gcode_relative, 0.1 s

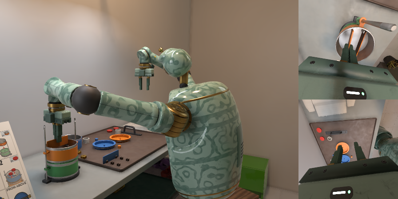R 464 -354 308, -1 0 -100, -100 -1 1, 36. L 573 306 150, 0 0 -100, -99 16 0, 2. Base. Camera -138 1113 462, 36 -92 -14, -93 -36 1

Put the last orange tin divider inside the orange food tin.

T2 G91 G1 X-0.1 Y-0.2 Z-2.5 A0.0 B0.0 C0.0 S0.0
